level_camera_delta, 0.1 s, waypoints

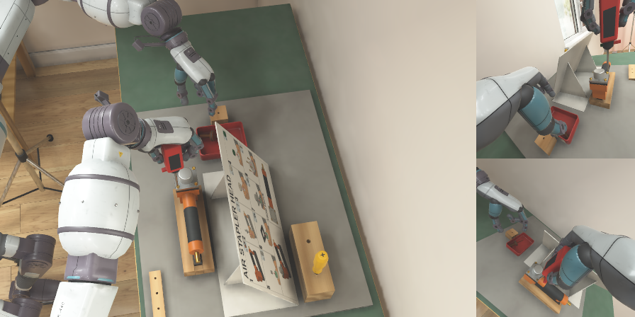R -132 1146 672, -1 100 2, 93 0 37, 35, tips 22 29 153, 30 84 155, 6 85 154. L -86 1275 903, 5 93 -35, -81 24 53, 48, tips 22 -11 153, 22 -104 155, 9 -54 93. Base. Camera 1465, 2 87 50, 100 -2 0

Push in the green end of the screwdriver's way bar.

R500504500500500500485t504538487i500475492m500488496 L500500499500498500499t500501500i500500500m500500500 B500500500
